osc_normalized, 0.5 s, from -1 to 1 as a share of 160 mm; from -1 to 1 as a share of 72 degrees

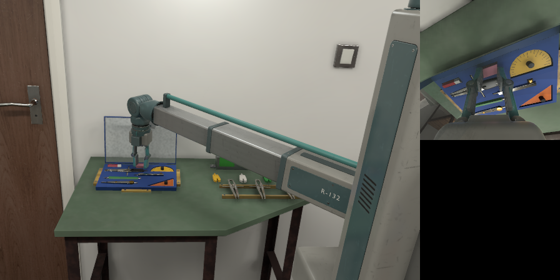R 725 626 31, 6 1 -100, -34 -94 -3, 28. Camera -549 519 630, 93 -11 -36, -9 -99 6

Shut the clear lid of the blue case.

[0.002, 0.002, 0.017, 0.000, 0.000, 0.000, 0.10]
